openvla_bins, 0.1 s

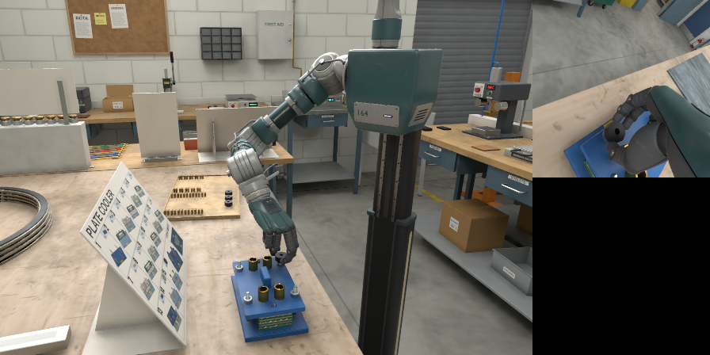R 30 180 891, 0 96 30, 66 22 -71, 26, tips 16 29 123, 24 71 126, 6 70 125, -9 40 62, -21 39 56. Base. Camera 545, 0 -95 -32

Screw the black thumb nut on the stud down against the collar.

128 129 128 129 101 119 65 128 130 128 128 128 128 128 125 128 128 128 128 128 128 128 128 128 128
